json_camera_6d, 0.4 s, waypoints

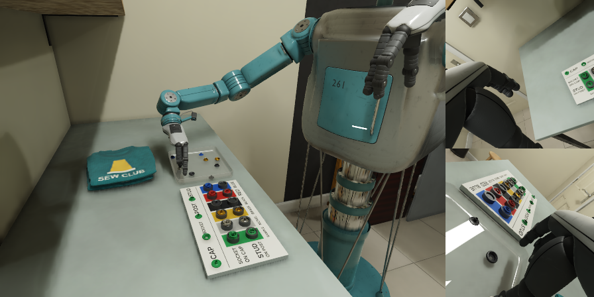R -126 58 846, 5 97 22, 29 19 -94, 55, tips 15 -1 124, 15 94 126, 6 43 74. L 272 -103 430, 0 91 41, 83 -22 51, 96, tips 15 12 123, 21 -106 124, 4 -106 125. Base. Camera 429, 0 -91 -41
{"right": {"position": [-0.126, 0.058, 0.846], "rotation": [0.956, -0.114, 0.271, 0.289, 0.195, -0.937], "gripper": 0.055, "thumb": [0.015, -0.001, 0.124], "index": [0.015, 0.094, 0.126], "middle": [0.006, 0.043, 0.074]}, "left": {"position": [0.272, -0.103, 0.430], "rotation": [-0.558, -0.339, 0.757, 0.830, -0.224, 0.511], "gripper": 0.096, "thumb": [0.015, 0.012, 0.123], "index": [0.021, -0.106, 0.124], "middle": [0.004, -0.106, 0.125]}, "base": [0.000, 0.000, 0.000]}

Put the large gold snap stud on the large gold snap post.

{"right": {"position": [-0.124, 0.049, 0.838], "rotation": [0.956, -0.113, 0.272, 0.289, 0.190, -0.938], "gripper": 0.054, "thumb": [0.015, 0.000, 0.125], "index": [0.015, 0.094, 0.126], "middle": [0.006, 0.043, 0.073]}, "left": {"position": [0.272, -0.103, 0.430], "rotation": [-0.558, -0.339, 0.757, 0.830, -0.224, 0.511], "gripper": 0.096, "thumb": [0.015, 0.012, 0.123], "index": [0.021, -0.106, 0.124], "middle": [0.004, -0.106, 0.125]}, "base": [0.000, 0.000, 0.000]}
